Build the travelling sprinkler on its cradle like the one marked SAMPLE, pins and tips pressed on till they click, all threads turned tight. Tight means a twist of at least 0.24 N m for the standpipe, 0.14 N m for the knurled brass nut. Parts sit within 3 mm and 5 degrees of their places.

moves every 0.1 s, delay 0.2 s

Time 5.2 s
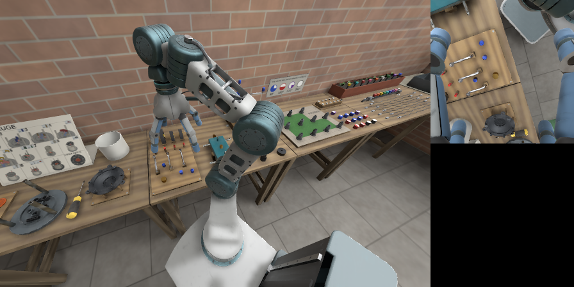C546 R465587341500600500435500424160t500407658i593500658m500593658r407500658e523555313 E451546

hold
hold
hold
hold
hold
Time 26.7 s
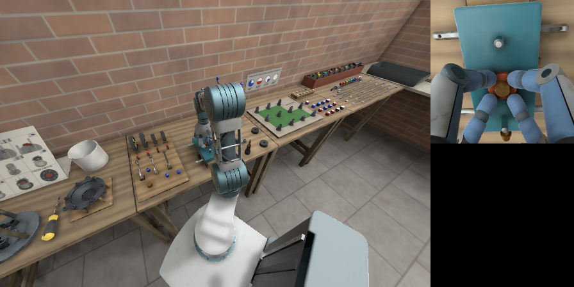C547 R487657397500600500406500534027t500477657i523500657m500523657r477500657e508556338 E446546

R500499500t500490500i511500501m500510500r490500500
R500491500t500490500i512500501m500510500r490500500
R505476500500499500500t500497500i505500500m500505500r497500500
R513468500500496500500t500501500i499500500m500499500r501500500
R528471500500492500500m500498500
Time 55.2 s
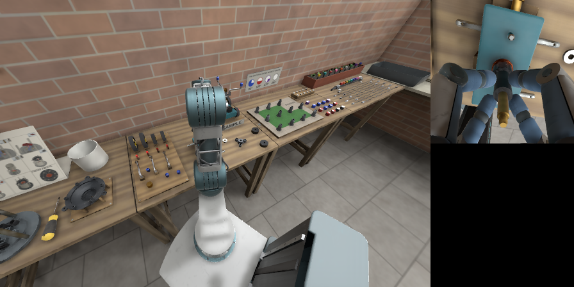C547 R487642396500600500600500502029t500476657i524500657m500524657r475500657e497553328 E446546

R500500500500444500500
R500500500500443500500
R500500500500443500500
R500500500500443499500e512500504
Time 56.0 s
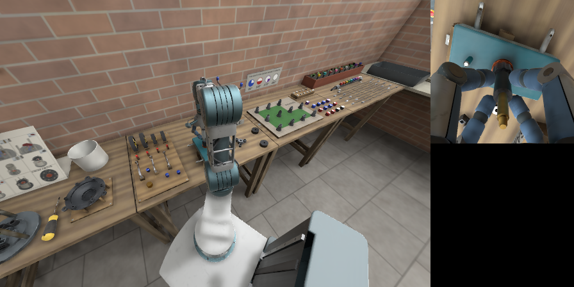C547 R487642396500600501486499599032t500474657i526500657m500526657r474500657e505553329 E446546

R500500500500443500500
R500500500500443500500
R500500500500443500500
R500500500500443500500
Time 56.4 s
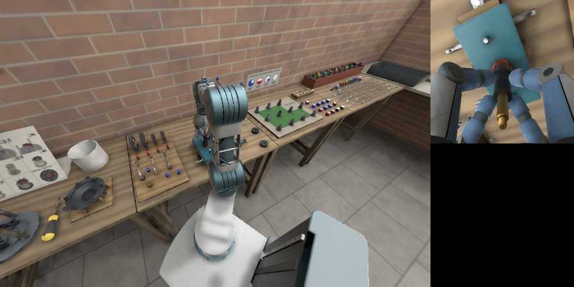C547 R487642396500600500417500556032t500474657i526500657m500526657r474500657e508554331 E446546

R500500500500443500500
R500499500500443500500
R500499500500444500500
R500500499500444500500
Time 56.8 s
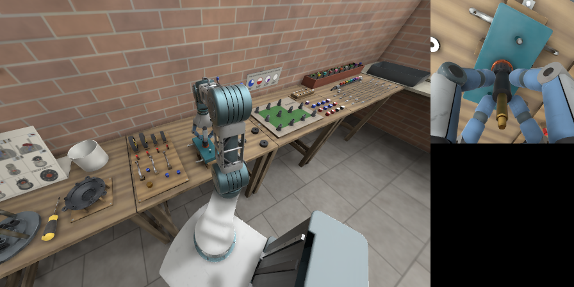C547 R487642396500600500403500475032t500474657i526500657m500526657r474500657e511554331 E446546

R500500500501443500500
R500500500501447500500
R500500500500466500500
hold
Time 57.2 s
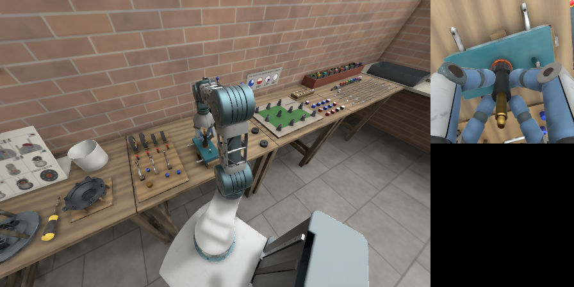C547 R487642396500600500453500412032t500474657i526500657m500526657r474500657e513555332 E446546

hold
hold
Rt500504500i495500500m500496500r505500500
hold
R500500500500502500500t500504500i495500500r505500500
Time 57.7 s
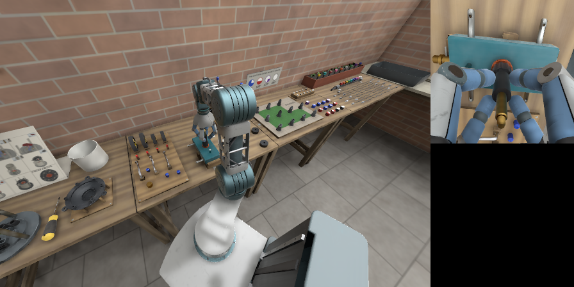C547 R487642396500600500482500402032t500474657i526500657m500526657r474500657e513555332 E446546

R500500499500507500500t500504500i495500500m500496500r505500500
R500500500500526500500t500504500i495500500m500496500r505500500e501501500
R500500500500545500500t500499500i498500500m500496500r500500499
R500500499500555500500i500500499m500496500r499500499
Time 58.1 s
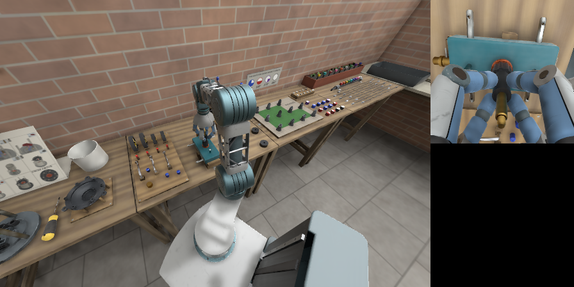C547 R487642396500600500477500403024t500479657i520500658m500522657r479500658e513555332 E446546

R500500500500557500500t500507497i489500495m500491496r513500494
R500500500500557500500t500516493i478500488m500480489r524500488
R500500500500557500500t500521489i470500482m500472482r532500482
R500500500500557500500t500519490
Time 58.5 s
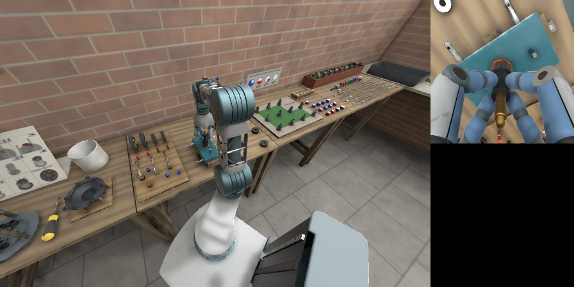C547 R487642396500600500418500443021t500479657i519500657m500519657r479500657e512554331 E446546

R500500500500556500500r530500482
R501499500500556500500e497499500
R501499500500557500500
R501499500500557501500
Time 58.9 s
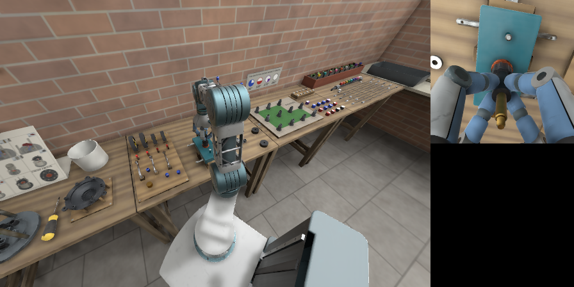C547 R487642396500600501403500523017t500481657i517500657m500518657r481500657e509554330 E446546

R501499500500557501500
R501499499500556500500
R501499499500556500500
R501499499500557500500
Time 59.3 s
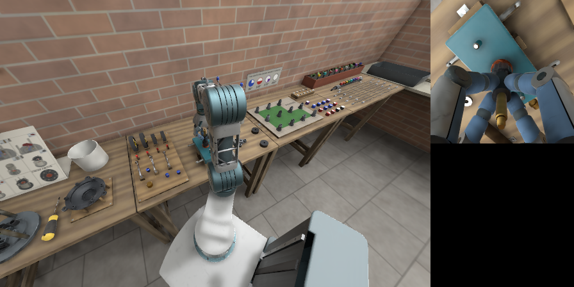C547 R487643396500600501452499588017t500481657i517500657m500518657r481500657e507554330 E446546

R501499499500557501500
R501499499500557501500
R501499499500557500500e493500498
R500499499500557500500
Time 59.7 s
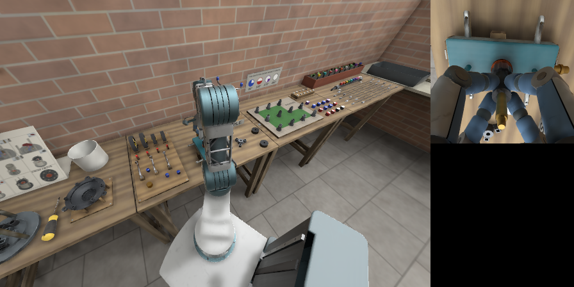C547 R487643396500600500533499594017t500481656i517500657m500518657r481500657e503553329 E446546

R500499498500556500500
R500499498500556500500
R500499498500556500500
R500499498500557500500i471501482r530501481
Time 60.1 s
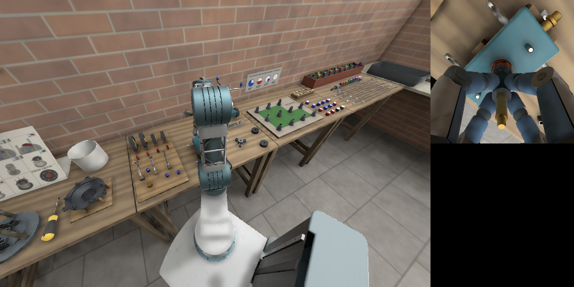C547 R487643396500600500592500539017t500481657i517500657m500518657r481500657e499553328 E446546

R500499499500557500500i471501482r530501481
R500499499500556500500i471501482r530501481e492500498
R500499499501552500500i472502482r530501481
R500499499501533500500i472502482r530502481
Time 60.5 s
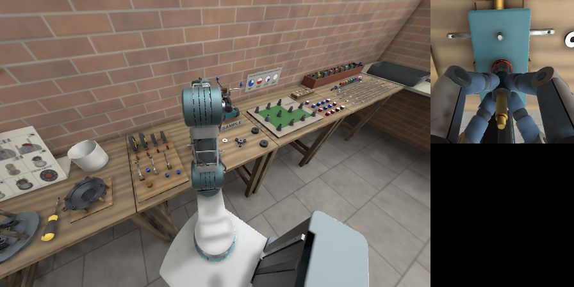C547 R487643396500600500590500457017t500481657i517500657m500518657r481500657e494553328 E446546

R499499499500513500500i472502482r530502481
Ri471502482m501474483r530502481
Ri472502482r530502481
Rt500514493i478501487m500480488r523501487
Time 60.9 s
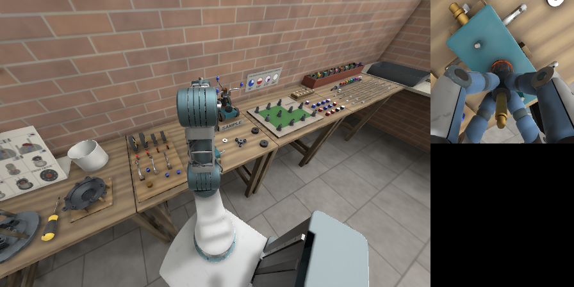C547 R488643396500600501559501419017t500481657i517500657m500518657r481500657e492553327 E446546

Rt500505498i492501497m500493497r508501497
Rt500499500i501500500m500501500r499500500
Rt500497500i503500500m500503500r497500500
R499500499500494500500t500495500i505500500m500505500r495500500
R500500500500475499500t500494500i506500500m500506500r494500500
R500500500500455499500t500496500i506500499r496500500
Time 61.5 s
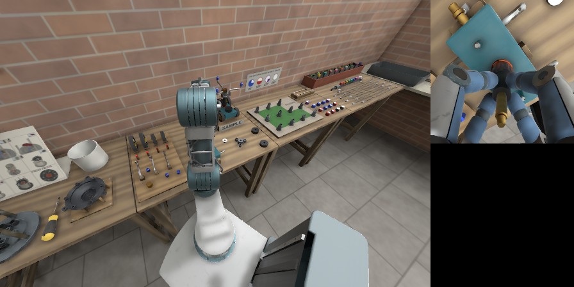C547 R487642396500600500559500419023t500479657i521500658m500520657r479500658e491553327 E446546

R500500500500445500500i504500500
R500500500500443500500i501500500e514500502
R500499500500443500500
R501500500500443500500
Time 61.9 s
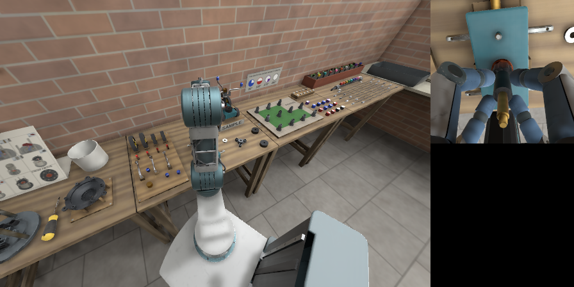C547 R487643396500600500596500472032t500474657i526500657m500525657r474500658e494553328 E446546

R500500500499443500500
R500500500499443500500
R500500500500444500500
R500500500500444500500
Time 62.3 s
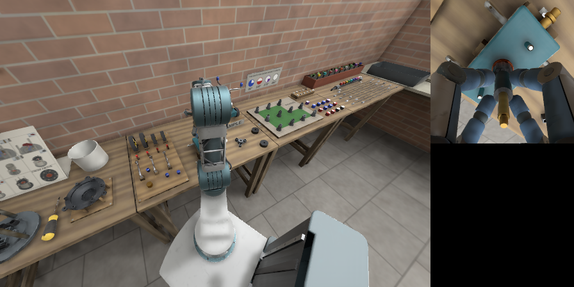C547 R487643396500600500585500553033t500474657i526500657m500526657r474500658e499553328 E446546

R500500500500443500500
R500500500500443500500e513501503
R500500500500443500500
R500499500500443500500
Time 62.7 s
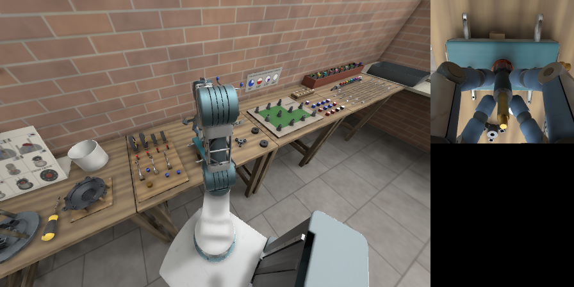C547 R487643396500600501517499599033t500474657i526500657m500526657r474500658e503553329 E446546

R500499500500443500500
R500500500500443499500
R500501500500444499500
R499500500500444500500
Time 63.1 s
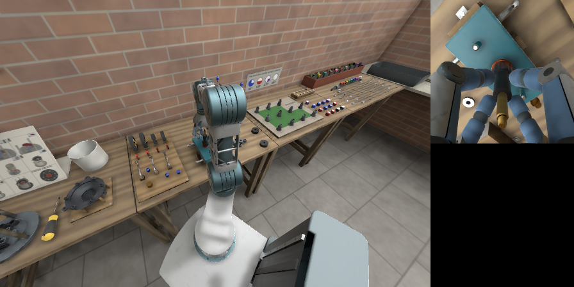C547 R487642396500600501438499578033t500474657i526500657m500526657r474500658e507554330 E446546

R500499500500443500500
R501500500500443500500
R500500500500443499500
R500500500500443499500
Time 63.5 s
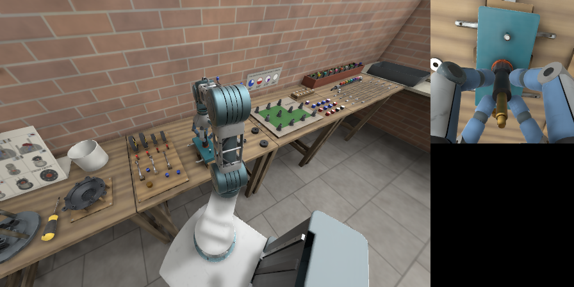C547 R487642396500600501400500506033t500474657i526500657m500526657r474500658e510554331 E446546

R500500500500443500500
R500500500500443500500
R500500500500444500500
R500500500500447500500
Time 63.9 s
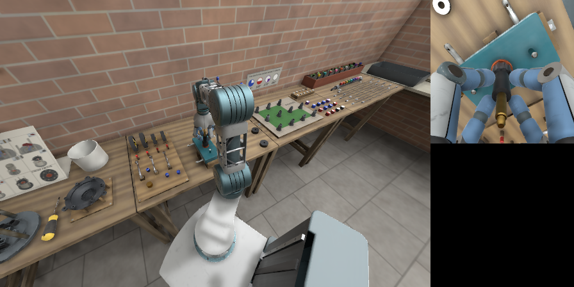C547 R487643396500600500429500429033t500474657i526500657m500526657r474500658e512554331 E446546

R500500500500466500500
hold
hold
hold
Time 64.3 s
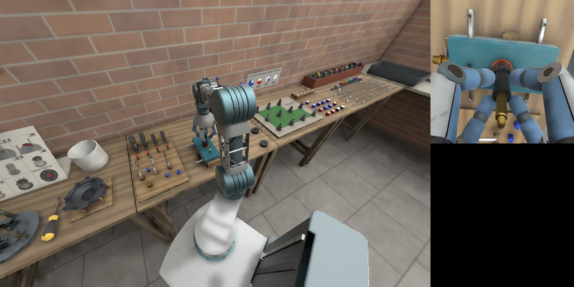C547 R487643396500600500483500402033t500474657i526500657m500526657r474500658e513555332 E446546

Rt500504500i495500500m500496500r505500500
hold
R500500499500502500500i495500500m500496500r505500500
R500500499500507500500t500504500i495500500m500495500r505500500
R500500500500527500500t500504500i495500500r505500500e501500501
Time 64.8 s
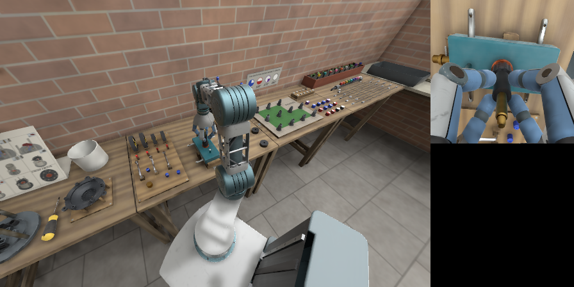C547 R487642396500600500482500402029t500476657i524500658m500524657r476500658e513555332 E446546

R500500500500548500500t500502500i495500500m500495500r501500500
R500500500500559500500t500501500i498500499m500499500r502500499
R500500500500561500500t500507497i488500494m500489495r514500494
R500500500500560500500t500514492i478500487m500479487r525500486
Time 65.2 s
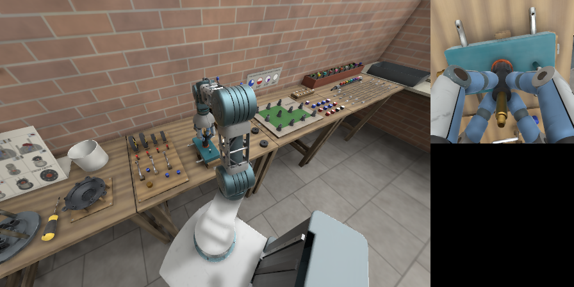C547 R487643396500600500447500415021t500479658i520500658m500520658r480500659e513555332 E446546

R500500500500560500500t500519489i470500481m500471482r532500480
R501500500500561500500i471500482
R501499500500561500500m500473483
R501499500500561500500t500517491e496500499
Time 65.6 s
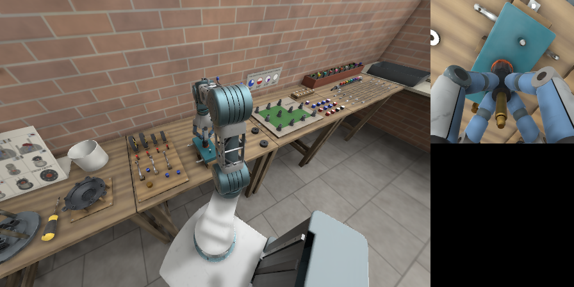C547 R487643396500600500401500488018t500481656i518500657m500518657r481500658e510554331 E446546

R501499499500560500500
R501499499500560501500
R501499499500561501500
R501499499500561500500
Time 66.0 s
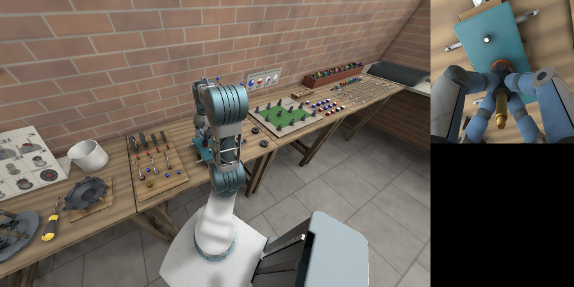C547 R487643396500600501428500570017t500481656i518500657m500518657r481500658e508554330 E446546

R501499499499558500500
R501499499500544500500
R501499499500529500500
R500499499500522500500
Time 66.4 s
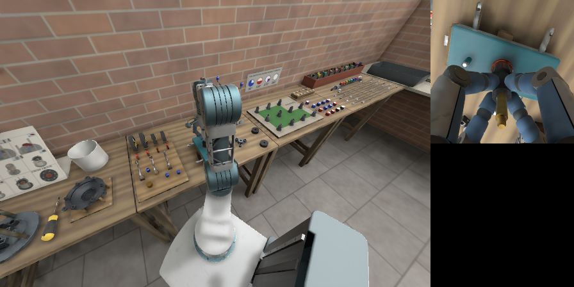C547 R487643396500600500508500600017t500481656i518500657m500518657r481500658e504553329 E446546

R500499499500521500500
R500499499500521500500
R500499499500521500500e500500499
R500499499500520500500
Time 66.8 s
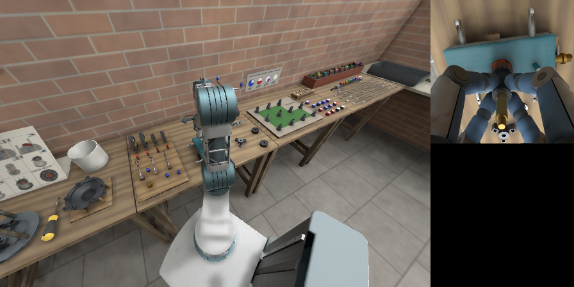C547 R487643396500600501545499589017t500481656i518500657m500518657r481500657e502553329 E446546

R500499499500520500500
R500499499500521500500
R500499499500521501500
R500499499500520501500
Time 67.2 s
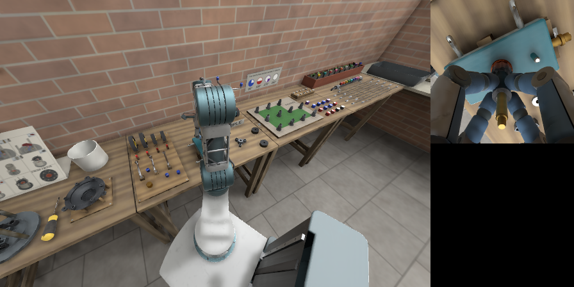C547 R487643396501600500570499571017t500481656i518500657m500518657r481500657e501553329 E446546

R500499499500520500500
R500499499500521500500
R500499499500521500500
R500498499500520500500
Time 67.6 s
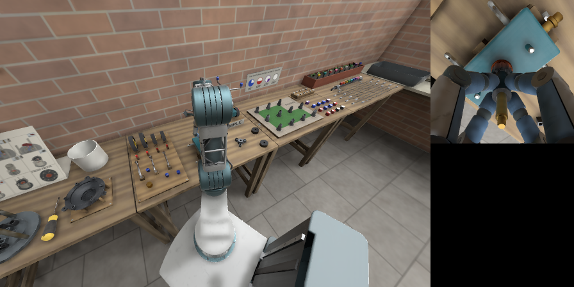C547 R487643396500600500589500546017t500481656i518500657m500518657r481500657e499553328 E446546

R500498499500520500500
R500499499500521500500
R500498499500521500500
R500498499500521500500
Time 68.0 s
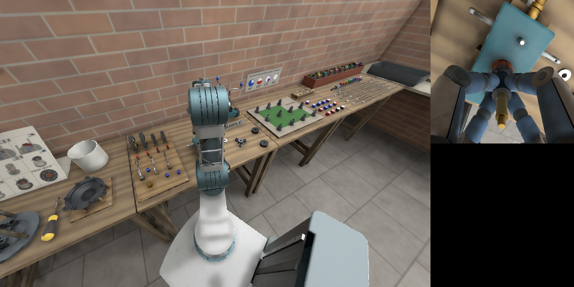C547 R487643396500600500598500517017t500481656i518500657m500518657r481500657e497553328 E446546

R500498499500521500500m499473482
R500498499500521500500m499473482
R500498499500520500500m499473482
R499498499500520500500m499473483e500499499
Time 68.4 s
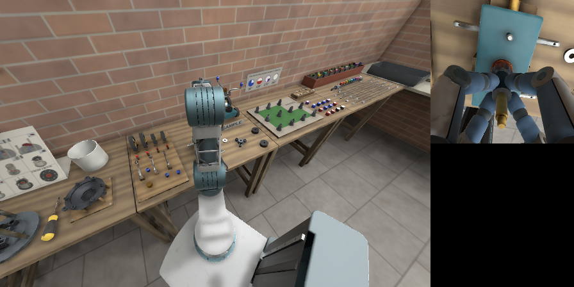C547 R487643396500600500599500486017t500481656i518500657m500518657r481500657e495553328 E446546

R499498499500520500500m499473483
R500498499501515500500m499473483
R500500499500498500500m499473483
Rm499473483
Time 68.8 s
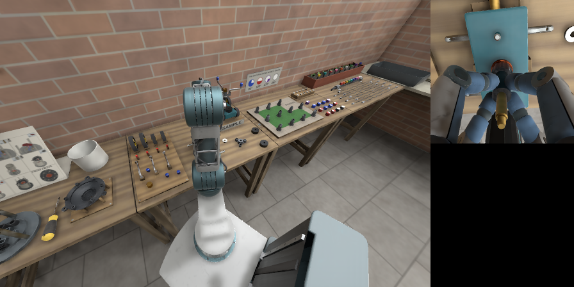C547 R487643396500600500591500458017t500481656i518500657m500517657r481500657e494553328 E446546

Rm498473483
Rm498473483
Rt500516491m498473483
Rm498473483
R500499499500502500500m498473483
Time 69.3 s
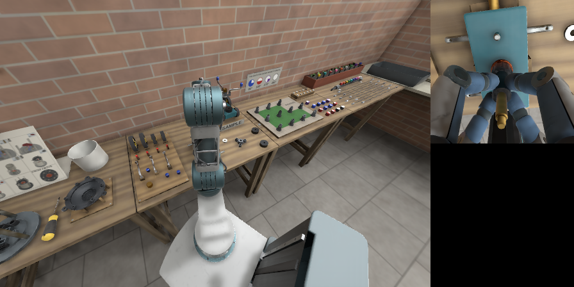C547 R487643396500600500591500458017t500481656i518500657m500517657r481500657e495553328 E446546

R500499499500504500500m498473483
R500500499500504500500m498473483
Rm498473483
Rm498473483
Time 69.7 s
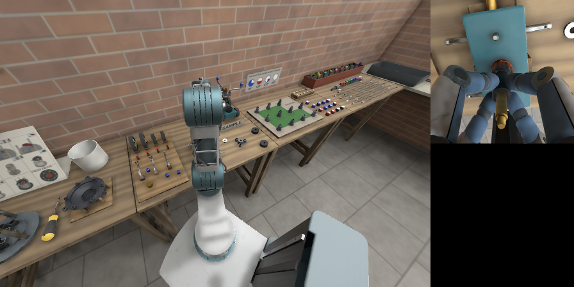C547 R487643396500600500589500455017t500481656i518500657m500517656r482500657e494553328 E446546

Rm498473483
Rt500518491i470500481m498471482r532500479
R500499499500503500500t500519490i469500479m498470480r534500477
R500499499500506500500i468500479m498470480
R500500499500506500500m498470480
Rm498470480
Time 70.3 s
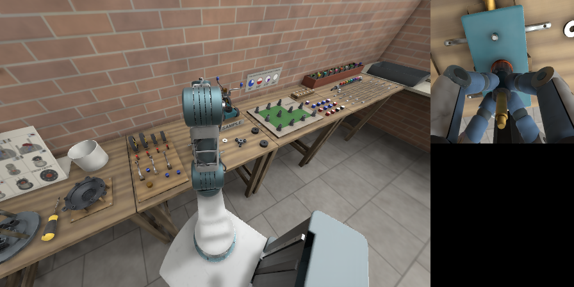C547 R487643396500600500588500453017t500481656i518500657m500517656r482500657e494553328 E446546

Rm498470480
Rm498470480
Rt500516491i472500483m498473483r530500481
Rt500507497i488500494m499488494r513500493
Rt500499500i501500500m500501500r499500500
Rt500497500i503500500m500503500r497500500
Rt500496500i504500500m500505500r495500500
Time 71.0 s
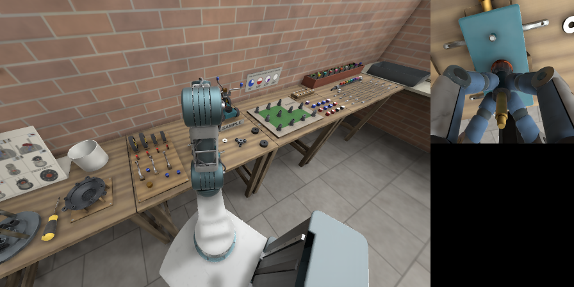C547 R487643396500600500586500449018t500481656i518500657m500518657r481500657e494553328 E446546

R500500500t500485500i516500499m500516500r484500499
Rt500475501i527500499m500524501r477500500
Rt500481501i521500500
Ri512500500m500512500
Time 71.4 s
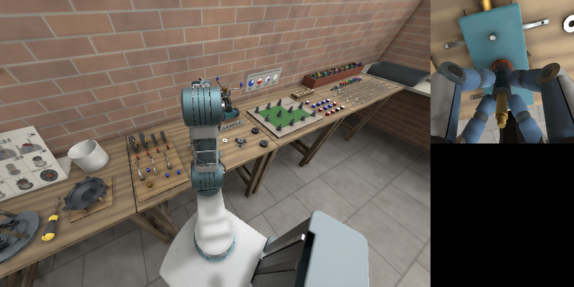C547 R487643396500600500586500448038t500470657i528500657m500527657r472500657e494553328 E446546

Rt500499500i503500500
R500499500
R500495500
R500489500
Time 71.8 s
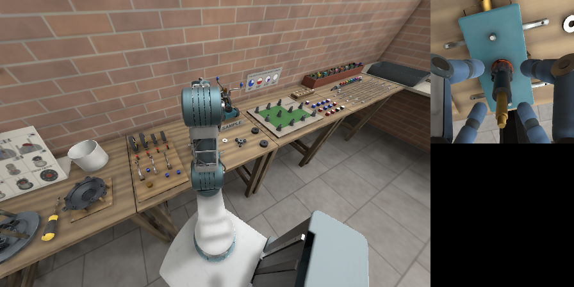C547 R487643396500600500586500448068t500456657i544500657m500543657r456500658e494553328 E446546

R500479500
R500471500
R505466502
R513465504
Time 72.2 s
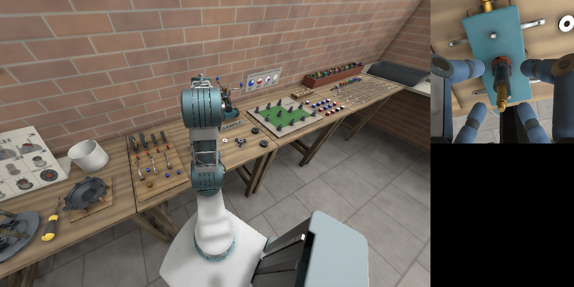C547 R487637396500600500586500448068t500456657i544500657m500544657r456500658e494553326 E446546

R528474508499500500500
R542488512
R551501513
R553509511
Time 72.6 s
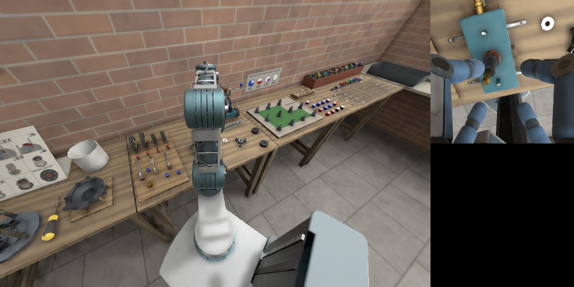C547 R496624398500600500586500448068t500456657i544500657m500544657r456500658e496553326 E446546

R551512509
R550513509e524503515
R551514509e525504515
R551515509e525504516
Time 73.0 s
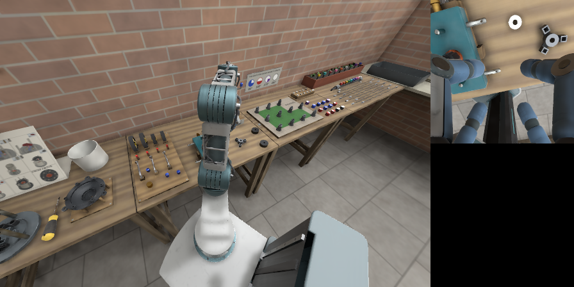C547 R518628403500600499586500448068t500456657i544500657m500544657r456500658e504554332 E446546

R550516509
R550516509
R550517508
R550517508
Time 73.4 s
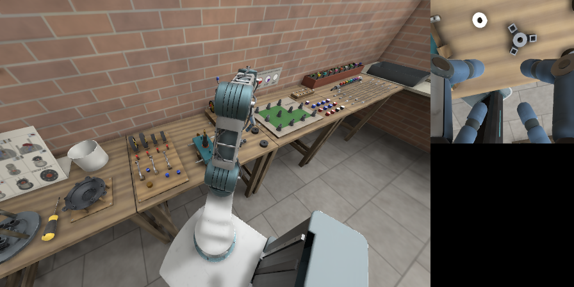C547 R539634407500600499586500448068t500456657i544500657m500544657r456500658e515556339 E446546

R549518508
R549520508
R547523507
R545526507
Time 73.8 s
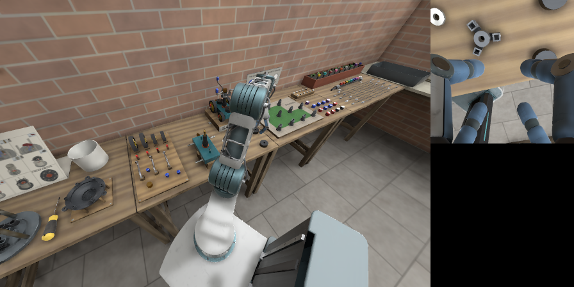C547 R561642410499600499586500448068t500456657i544500657m500544657r456500658e527560347 E446546

R539528506
R532530505
R519525504
R508518502
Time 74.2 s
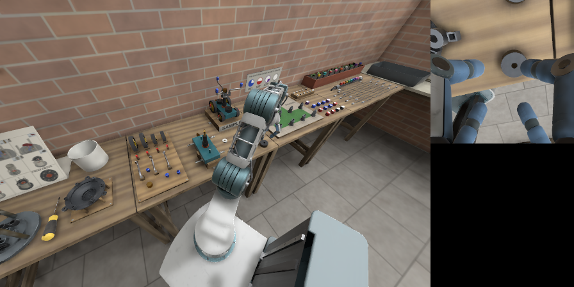C547 R579654413499600499586500448068t500456657i544500657m500544657r456500658e540569354 E446546

R502509501
hold
hold
hold
